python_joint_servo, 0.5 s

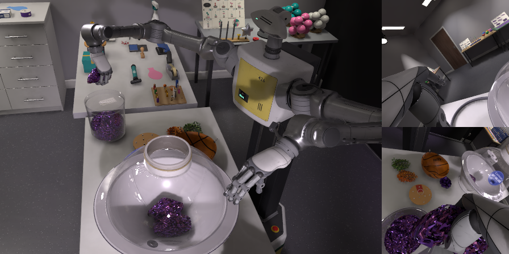R joints 53 81 -35 87 106 -98 -81, 589 -542 355, 15 -32 -93, -17 92 -34, 10, tips 15 31 135, 26 59 136, 7 57 135, -11 54 132. L joints 84 108 -70 109 -97 43 -148, 596 433 507, 38 0 -93, -93 0 -38, 104, tips 9 10 133, 25 -112 135, 6 -113 135, -11 -113 131. Torso joints 762. Base. Camera 1103 822 1204, -49 -62 -62, -81 59 5
right.servo_j([0.931, 1.411, -0.603, 1.522, 1.854, -1.717, -1.421])
right.gripper.move(0.010)
right.move_thumb(0.015, 0.031, 0.135)
right.move_index(0.026, 0.059, 0.136)
right.move_middle(0.007, 0.057, 0.135)
right.move_ring(-0.011, 0.054, 0.132)
left.servo_j([1.470, 1.880, -1.227, 1.899, -1.689, 0.755, -2.576])
left.gripper.move(0.104)
left.move_thumb(0.009, 0.010, 0.133)
left.move_index(0.025, -0.112, 0.135)
left.move_middle(0.006, -0.113, 0.135)
left.move_ring(-0.011, -0.113, 0.131)
torso.move(0.762)
base.move(0.000, 0.000, 0.000)

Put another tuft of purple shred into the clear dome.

right.servo_j([1.054, 1.356, -0.589, 1.703, 1.885, -1.668, -0.867])
right.gripper.move(0.000)
right.move_thumb(0.016, 0.037, 0.134)
right.move_index(0.025, 0.055, 0.135)
right.move_ring(-0.011, 0.052, 0.131)
left.servo_j([1.468, 1.881, -1.228, 1.900, -1.690, 0.752, -2.575])
torso.move(0.763)
